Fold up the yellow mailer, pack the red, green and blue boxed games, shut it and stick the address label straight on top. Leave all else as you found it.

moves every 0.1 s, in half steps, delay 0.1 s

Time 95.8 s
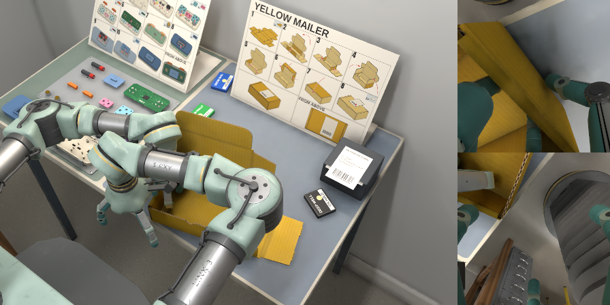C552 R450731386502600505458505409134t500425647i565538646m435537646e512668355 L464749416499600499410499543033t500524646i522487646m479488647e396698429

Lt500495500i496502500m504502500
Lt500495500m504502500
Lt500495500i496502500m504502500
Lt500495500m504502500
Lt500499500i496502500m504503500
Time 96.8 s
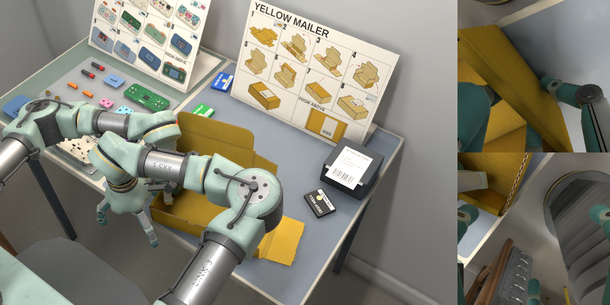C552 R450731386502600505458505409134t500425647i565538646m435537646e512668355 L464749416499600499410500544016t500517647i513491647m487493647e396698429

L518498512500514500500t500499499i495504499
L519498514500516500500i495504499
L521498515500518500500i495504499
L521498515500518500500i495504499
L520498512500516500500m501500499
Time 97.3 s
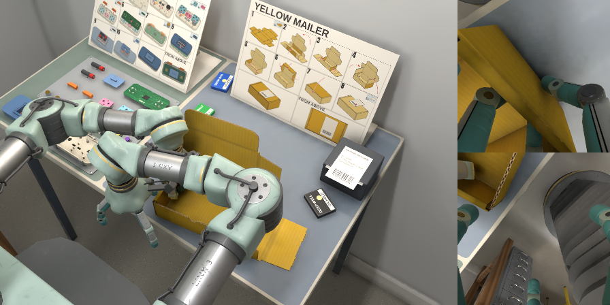C552 R450731386502600505458505409134t500425647i565538646m435537646e512668355 L467749419498600498415500553013t500518647i509494647m486493647e399696428

L518496510500514500500t500486493i485510489m516509490
L515498507502512500500t500474485i472517475m530516478
L511498506502508498500t500467478i466522462m535519468
L506498501500506498500t500469479i468522464m531518470
L502496500i468522465m531518471
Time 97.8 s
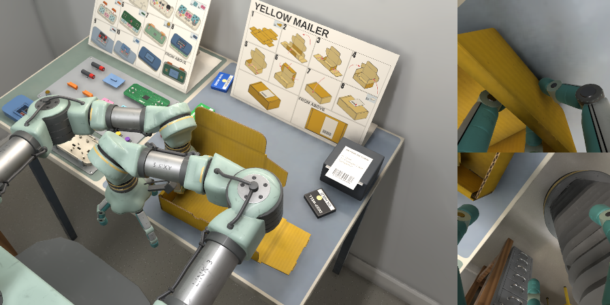C552 R450731386502600505458505409134t500425647i565538646m435537646e512668355 L471749422498600499421499562003t500515646i503495645m493496643e402694427

hold
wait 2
Lt500484491i482513485m517510487
L501494496t500499500i499500500m501500500
L501496496t500501500i501499500m499499500
Lt500502500i502499500m498499500
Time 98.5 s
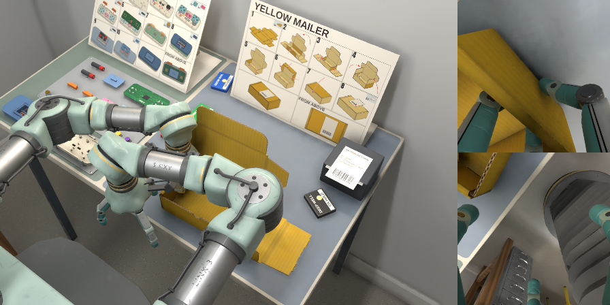C552 R450731386502600505458505409134t500425647i565538646m435537646e512668355 L472749422499600499422500563005t500515646i504494645m493495643e402694427

L498498498t500503499i503499499m497499499
L498496498t500508500i511496500m493496501
Lt500517500i521491500m486492502
L498498498t500513501i519492501m487492503
Lt500505500i512495501m490494502
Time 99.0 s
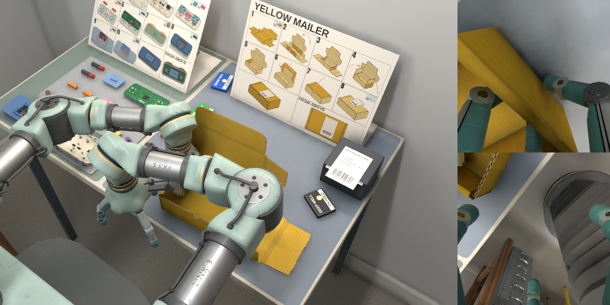C552 R450731386502600505458505409134t500425647i565538646m435537646e512668355 L472749422499600499422500563024t500525646i514490646m485491644e402694427

hold
L500498498t500498500
Lm498500500
Lm499500500
R505498497500504502500t500505500i496497500m504498500 L500494498t500497500i497502500m503502500
R533490489498530510500t500513500i489494500m511494500 L498476498t500489500i490506500m510506500
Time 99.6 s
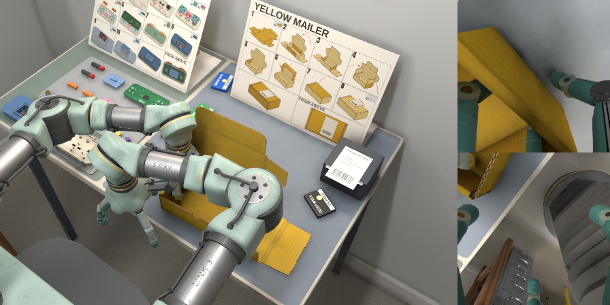C552 R450731386502600505458505409134t500425647i565538646m435537646e512668355 L472749422499600499422500563044t500530646i525485646m475485646e402694427

R566482479494560517500i489494500m511494500 L501454496t500489500i490506500
R592478471493582525500t500508500i489494500m511494500 L501434496i493504500m506504500
R599476466492588527500t500504500i489494500m511494500 L503422497t500492497i489507495m511506495
R599478466492588527500t500503500i489493500m511493500 L500412498t500498500i498502500m503501500
R597480468492588527500t500505500i495497500m504497500 L498410498t500493497i491506495m509505495
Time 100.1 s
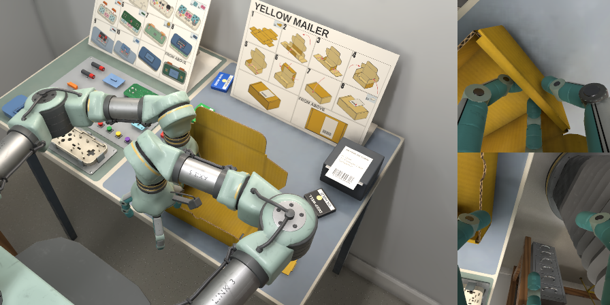C552 R463728382490599502424494435103t500438647i551529646m450529646e527673343 L472740422499600499422500563019t500518646i515491646m485492646e403688428

R597488470490588527500t500507500i495497500m504497500 L498434498t500482490i479513485m520512486
R597498470490588527500t500509500 L504468493498498498500t500472482i467520471m531518473
R599504470490588527500t500501500i495497500m505497500 L530496474489492483500t500474483i475518477m525516478
R599506470492588527500t500512499i480489497m520488497 L560508452479486465500t500475485i479517482m523516480
R599506470492588527500t500503500i500500501m501500500 L582514434469482452500t500476486i481516484m522515482
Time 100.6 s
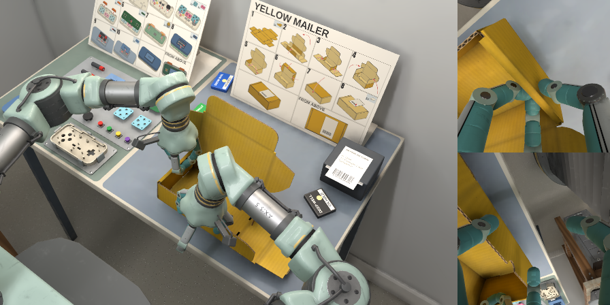C552 R485726376473596509404473498085t500447647i542524646m457525646e544684318 L474728421502600497421503561004t500514644i505494641m494495641e403681428

R590506472493584525500t500501500i503502501m498502501 L585516430468480448500t500477486i482516484m521515482
R562502481494558517500t500498500i510505501m490506501 L574526440471482455500t500479487i483515485m519515483e508620473
R528500492m490506501 L558538451477486462500t500480488i486514487m517514485
Rm487509501 L534556466485494476500t500481490i488513489m515513488
Ri501501500m483513502 L514568481492498488500t500481490i489512491m515511489
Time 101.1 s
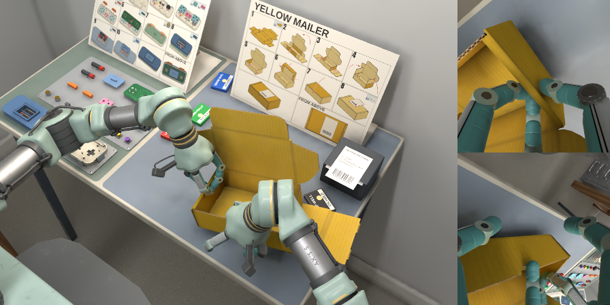C552 R502727370465591521422459548072t500451647i542524647m468515644e550691297 L492734408535591480421541546004t500516645i505495642m493496642e405704424

R490500506500498498500m481516502 L503568488i490511491m514511489
Rm480516502 L500562492i486509489m516508489
Rm482512501 L499558494t500481490i488509491m514508490
Rm485507500 L499558496t500482490i490511491m513509490
Rm486505500 L498552498i489512491m515511490
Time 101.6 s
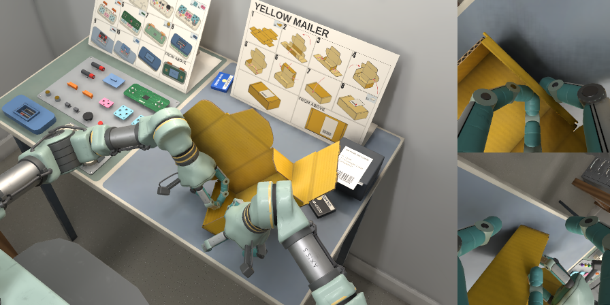C552 R501726370466591522422459548083t500451647i542524647m459529646e550691296 L494745406542588477424548544007t500516645i503492641m493493642e403715421

Rm487504500 Lt500481490i487516488m518515487
Rm487501500 Lt500477486i480521481m525520479
Rm487499501 Lt500476484i478523477m527523475
Rm486498501 Li479523478m527523476
R499502504m486497501 Li478524477m527523475
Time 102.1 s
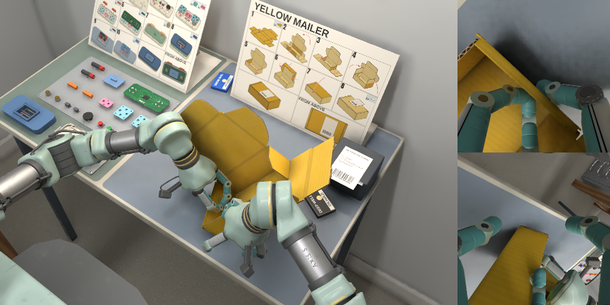C552 R501726370466591522422459547084t500451647i542524647m459533646e550692297 L495747405544587477425549544009t500512643i502488641m492488642e403717420

R496500489m486496501 L493528496t500476484i478524476m528524474
R492496472m486495501 L493522496
R486492450m489494500 L492516498
R479488436m493490500 L492508498
R473482425m500492499 L495502497
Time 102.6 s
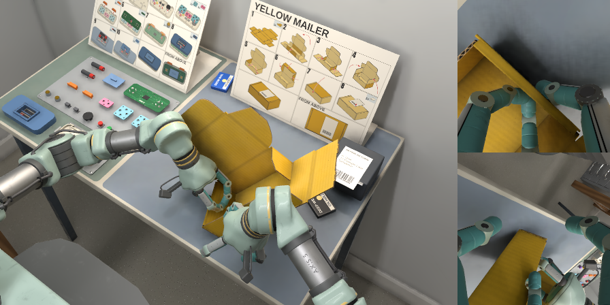C552 R501726366466591522422459548089t500451647i542524647m448529647e551691293 L495747405543587477424549543009t500511643i502488641m493488643e403717420

R470482422m509497500 L498496498
R477486444m512501500
Lt500476483i477523476m529523473
L491504504503502507500t500477484
L484502507504502509500
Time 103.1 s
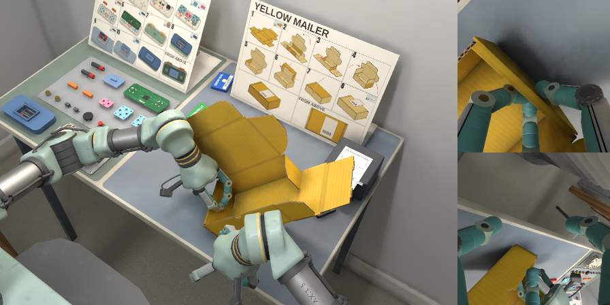C552 R496723353466591522422460548083t500451647i542524647m456524647e552690284 L495745405542588477424548543007t500511643i502489641m493490643e404716420

L477498511508504512500m529522472
L470496516509506514500
L465494521510508519500
L460490526512510521500t500478486
L455488529515512524500
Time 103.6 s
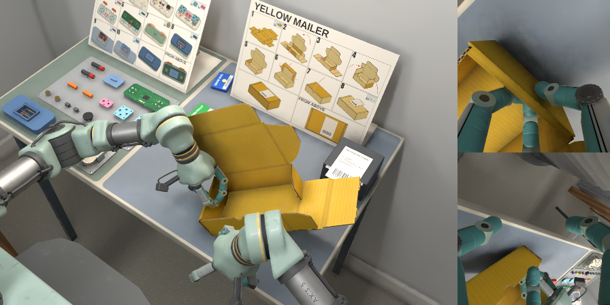C552 R496723353466591521422460548082t500451647i542524647m457524647e552690284 L491744408535591479422541548006t500509641i502489641m493491643e403711423

L452486531515512524500t500479486
L453486529515512524500
L453486529515512524500
L453486529516512522500
L455488527516512522500
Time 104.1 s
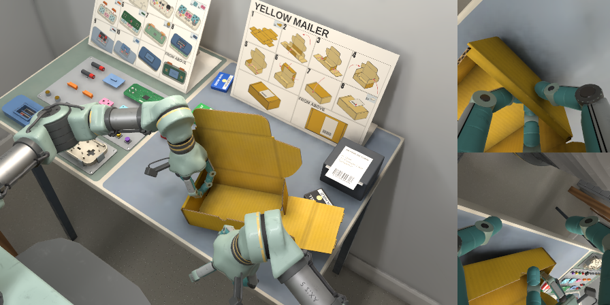C552 R496723353466591521422460548082t500451647i542524647m457524647e552690284 L481742414516598487421521558005t500510642i502490641m493492643e403699426

L460490524512510519500
L465494521511508517500
L470496518509508514500
L474496515508506512500
L484496509
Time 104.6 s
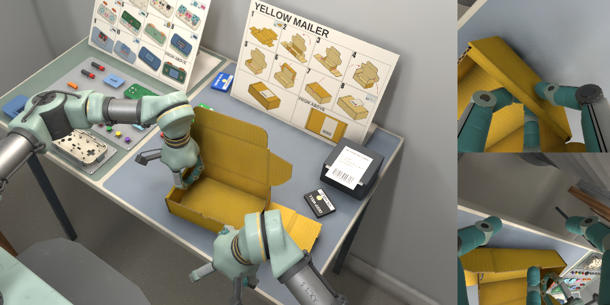C552 R496723353466591521422460548082t500451647i542524647m457524647e552690284 L473741420501600496424503565005t500510642i502490641m493492643e402690428

L489496504
hold
hold
hold
hold
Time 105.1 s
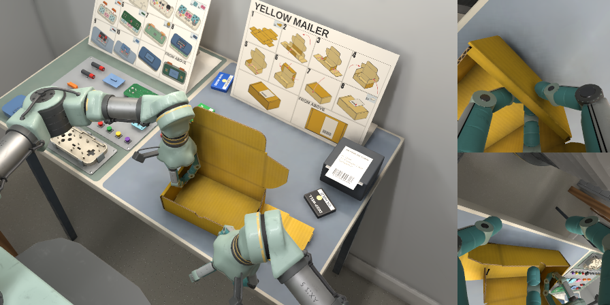C552 R496723353466591521422460548082t500451647i542524647m457524647e552690284 L470741421498600498425500566005t500510642i502490641m493492643e402689428

hold
R496496499 L498498500
R494496501
hold
L496498499
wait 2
Lt500489494i487512489m516512488
L498500500t500499500i499500500m501500500
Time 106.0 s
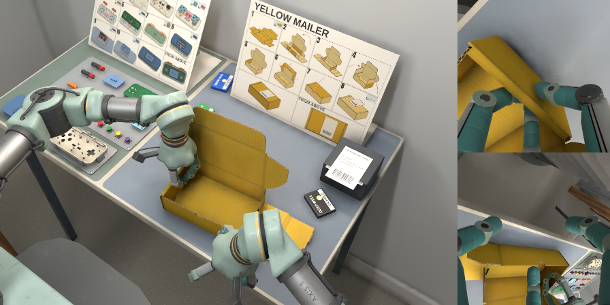C552 R496723353466591521422460548082t500451647i542524647m457524647e552690284 L470741421498600498425500566005t500510642i502490641m493492643e402689428

Lt500501500i501499500m499499500
L498502500t500502500i502499500m498499500
L496498499t500503499i503500499m498499499
Lt500510501i512497501m491496500
Lt500521503i522492503m485494501
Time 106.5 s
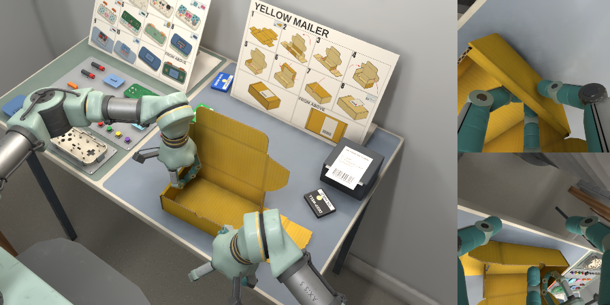C552 R496723353466591521422460548082t500451647i542524647m457524647e552690284 L470742422498600498425500566012t500514642i505488642m489490644e401689428

L498498500i522495504m485494502
L498498500t500510503i514498503m489496502
hold
L498496498i502500501
L497492497m498500500
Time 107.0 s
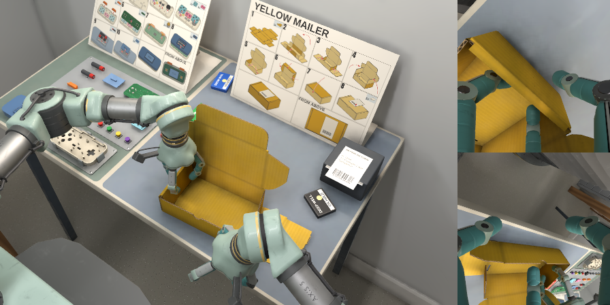C552 R496723353466591521422460548082t500451647i542524647m457524647e552690284 L470741422498600498425500566048t500533647i527483646m473483646e401689428

L496478499i502501501
L496460499
L498440500
L498432500
L498448500
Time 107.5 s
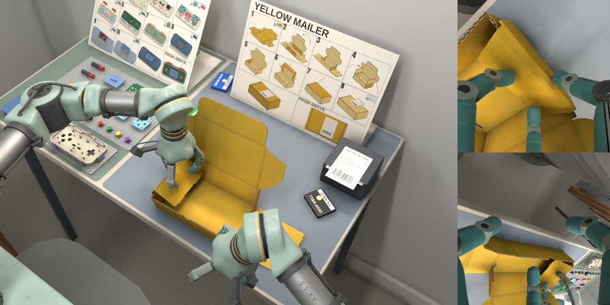C552 R496723353466591521422460548082t500451647i542524647m457524647e552690284 L470734422498600498425500566050t500533647i529484647m471484646e401685429

L498472498
hold
hold
L498498500502500500500
hold
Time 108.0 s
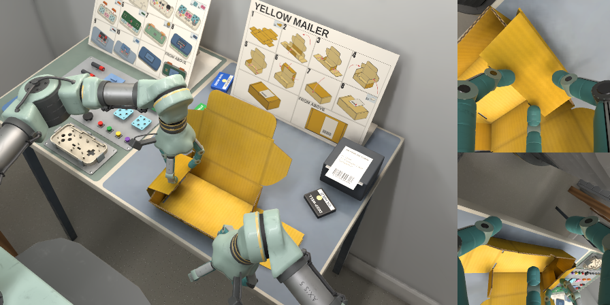C552 R496723353466591521422460548082t500451647i542524647m457524647e552690284 L471729421498600498425500566050t500533647i529484647m472484646e402681429

L496498499
R501496506500498500500t500504500i496498500m504498500 L497496495498504498500t500504500i503498500m496498501
R517496547497492497500t500512500i490494500m510494500 L505488477493518494500t500512500i510494500m488493501
R535494595491484494500t500512500i490494500m510494500 L514480454486532491500t500520500i517490500m481489500
R547494631489480494500t500512500i489494500m511494500 L521476439482544488500t500525500i521487500m478487500
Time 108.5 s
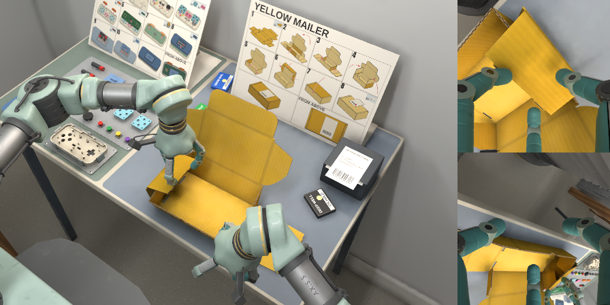C552 R498723357466592519420461546069t500458647i537521647m462521647e552690286 L471728419500600497429502571064t500540647i534481647m465480647e402681429

R552494640487478493500t500501500i498499500m502499500 L522474435481548486500t500524499i522487499m479488499
R553494640488478491500t500510497i487493496m513493496 L523474431481548484500t500516499i515491499
R552492636490478492500t500503500i497498500m504498500 L521474431483546486500
R548498627491480492500t500504500i496498500m504498500 L519482443486536489500
R541512611491484492500t500505499i493496498m507496498 L515490458490524492500
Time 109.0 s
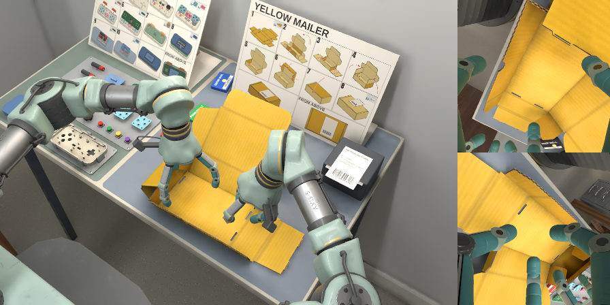C552 R510722388468595504412468535044t500469646i526515646m474515646e546681315 L477723404506598482459519589119t500568646i558466647m441467647e405682427

R529538576495488493500t500519493i476486488m524486488 L515502468493512494500
R514560540t500504499i495497498m506497498 L516512473497506497500
R506562511t500494503i508504504m492505504 L518518473
R502550500i515508507 L518524475
R500538498 L512540484e517540489
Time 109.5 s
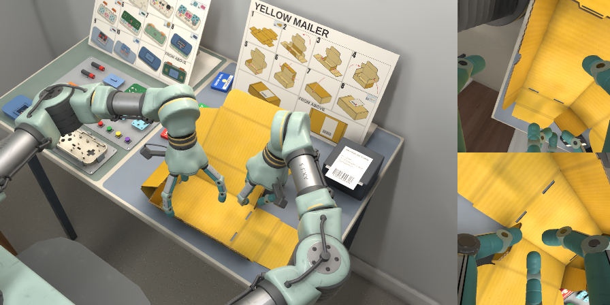C552 R515733401470596499409472530032t500474645i520511645m480512645e537680331 L481725397507597477468524592120t500568646i559466647m441466646e409684426

R497532497 L504558493e506548493
R496520499 L498570498e499556494
R496508499 L496574499
L496570499
L498562498
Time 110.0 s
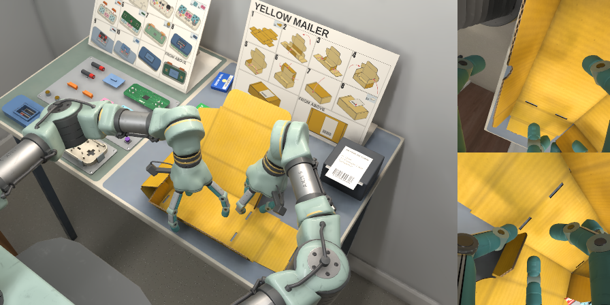C552 R515738401471596499409472530044t500470647i526515647m474515647e537685330 L482739396507597477468524592120t500568646i559466647m441466646e411694424

L498554498
L498544500
L498528500
Lt500501501
hold
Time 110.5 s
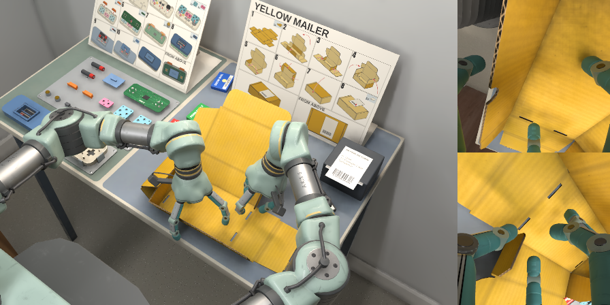C552 R515738400471596499409472530044t500470647i526515647m474515647e537685330 L482747396507598480467521592119t500567646i559466647m441466646e410699423

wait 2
Lt500503501
hold
R500498500
R502498500 Lt500504501
Lt500504502
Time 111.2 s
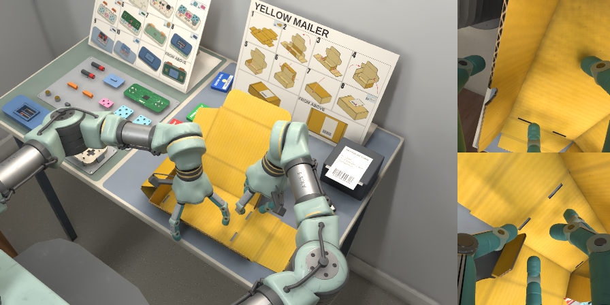C552 R515738400471596499409472530044t500470647i526515647m474515647e537685331 L482747396506598482467519592119t500566646i559466647m441466646e411699423

hold
Lt500505501
R500500502
Lt500505500
R501498506500500498500
R505496513501500494500
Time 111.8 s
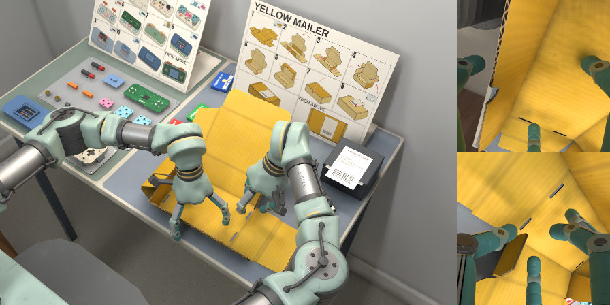C552 R515738400471596499409472530044t500470647i526515647m474515647e537685331 L482747396506598483467518592119t500567648i559466647m441466646e411698423

R509492523504500493500 Lt500506499
R513492527504502491500
R513492527504502491500
R513492527504502491500
R510494521504500493500 L496522501t500506499
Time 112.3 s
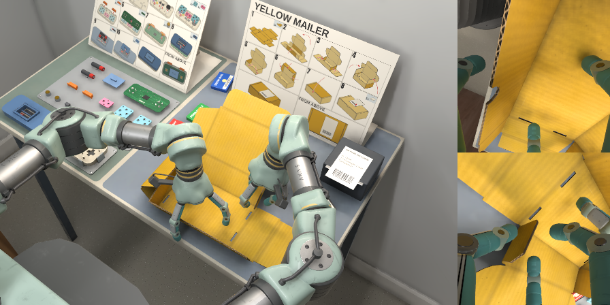C552 R518737405476597502407477530044t500470647i526515647m474515647e535683334 L482747396506598482467519592119t500567647i559466647m441466646e411698423

R505496513
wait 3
Lt500506500
hold
hold
R498502502 Lt500507500
hold
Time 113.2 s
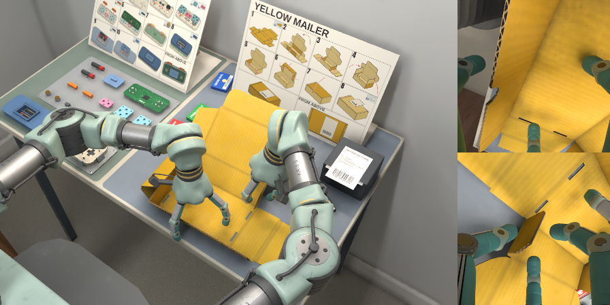C552 R519736407479598503407479530044t500470647i526515647m474515647e534682336 L482747396506598482467519592119t500567646i559466647m441466646e411699423

hold
Lt500507500
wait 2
Li484509501m517509501
Li479512501m521512501
Li482510502m521512500
Li486508502m518510499
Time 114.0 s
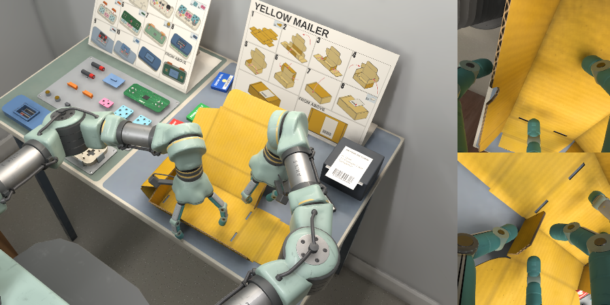C552 R519737408479598503407479530044t500470647i526515647m474515647e534682336 L482747396506598482467519592102t500568647i547473648m453473647e411699423

Li487507501m513507499
Li486508500
Li486508499
Li486508498
Li486508497
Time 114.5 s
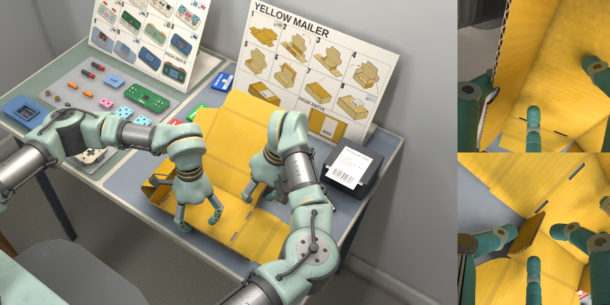C552 R519737408479598503407479530044t500470647i526515647m474515647e534682336 L482747396506598482467519592072t500567647i527484649m471483646e411699423

Li485509496
Li485509496
Li485509495
Li484508494
Rt500511500i510506500m508495500 Li483509492
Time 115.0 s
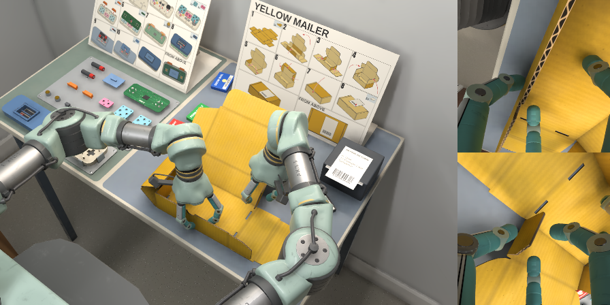C552 R519737408479598503407479530044t500470647i526515647m474515647e534682336 L482747396506598482468519593064t500568647i517491648m472483646e411699423

Rt500515501i520512502m513492498
Rt500516500i521512502m514492497
R498498500t500517497i521512500m515491495
Ri521512497m515492494
Ri521512496m514492494
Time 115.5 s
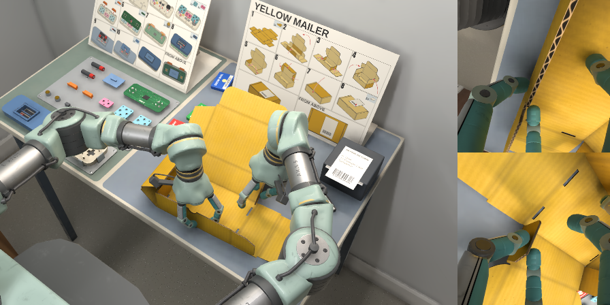C552 R519737407479598503407479530037t500488647i547527649m488507645e534682336 L483747396507598482468519593063t500572646i512494647m472483646e411699423

Rt500509497i521512494m514491493
Rt500512495i517510494m512490492
Rt500516493i514508494
Rt500517490i510506495
Rt500518489i508505496
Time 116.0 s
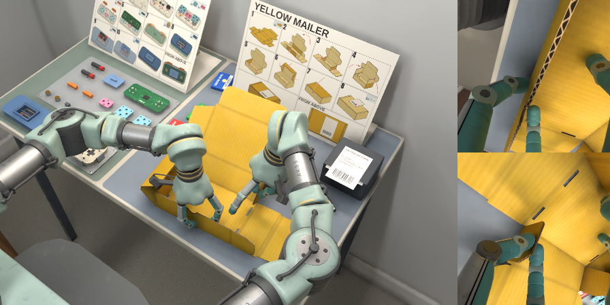C552 R519737407479598503407479530052t500493646i576544642m495507644e534682336 L483747396506598482469519593063t500572646i512494647m472483646e411699423

Rt500517488i507504497
hold
hold
hold
hold
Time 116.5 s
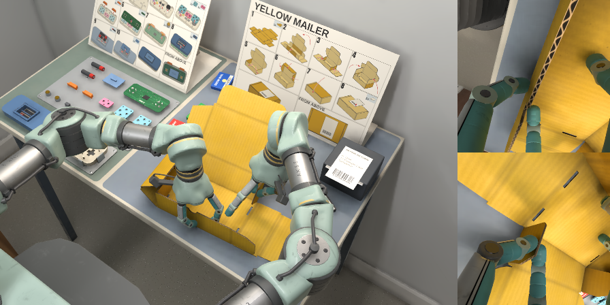C552 R519737407479598503407479530059t500497644i586549637m496510644e534682336 L483747396506598483468519593062t500572646i512494646m472483646e411699423

R493498492499494504500
R488502481500490508500
R482506471500490508500
R478512469498492508500
R476516470
R478522471499498504500
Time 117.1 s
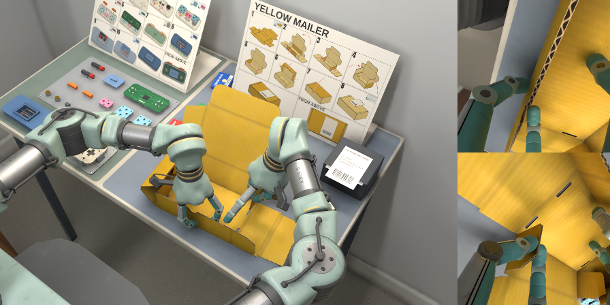C552 R517738404475597502406475525059t500497644i586549637m496510644e536684332 L483747396506598483468519593062t500572646i512494646m472483646e411699423

R477524473504500499500
R479524473509502496500
R484520480509502496500
R490514488507502495500
R493510494505502497500
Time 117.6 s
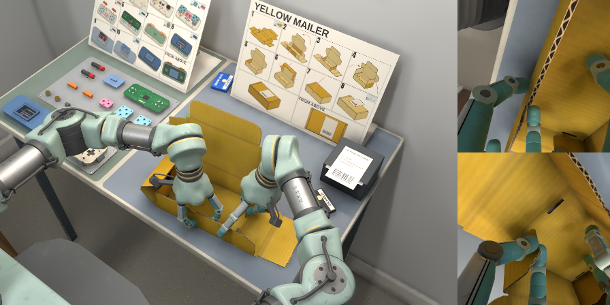C552 R513743398476597506406475523059t500498643i586549637m496511644e540689326 L483747396506598483469519593062t500572646i512494646m472483646e411699423

R495508497504502499500
R496508499
R496508499500500500500
hold
hold
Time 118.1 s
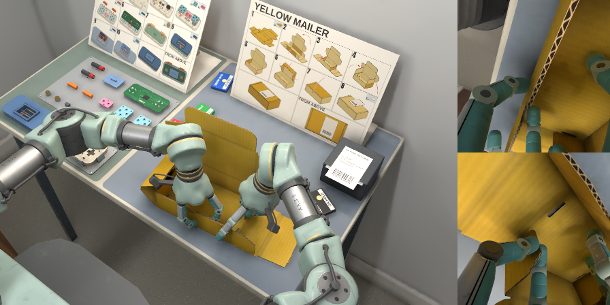C552 R513745398478597510406476524059t500499643i586549637m496511644e541691323 L483747396507598483469519593063t500572646i512494646m472483646e411699423

hold
L495508503t500502500i501498500
L495494503t500501500i500499500
L495480503m499500500
L495468503t500503499i500500499m498499500
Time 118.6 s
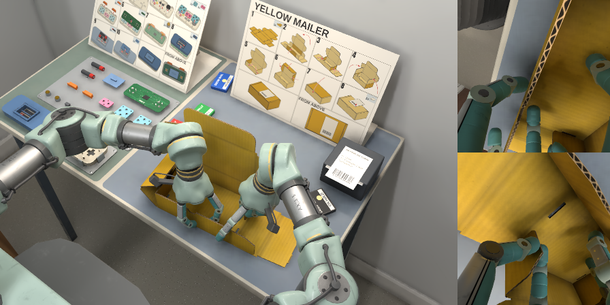C552 R513745398478597510406476523059t500499642i586549637m497512644e541691323 L483747396506598481468520593064t500572646i514492647m472483646e411698423

L496446499t500504499i502500499m496498500
L497434497t500505499i503499499m496497500
L498446498t500506500i519490500m482490500
L498472498t500506501i529483500m477487500
Li533480500
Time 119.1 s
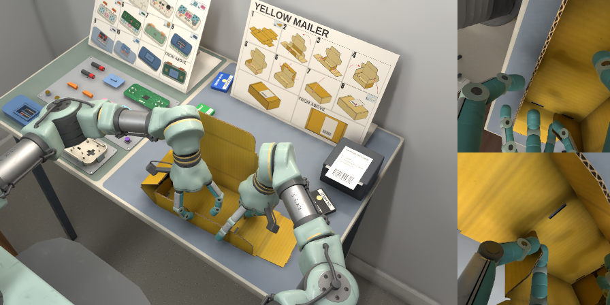C552 R513745398478597510406476524059t500499642i586550637m497512644e541691323 L482737396507597478468524592084t500579646i523488647m461477647e410693424

Lt500499501i526484500
Lt500495500
L496490501500498498500t500486500i494503499m504502500
L482448508495486493500t500479500i491505499m510506500
L468404518491470486500t500481500i491505500m510506500
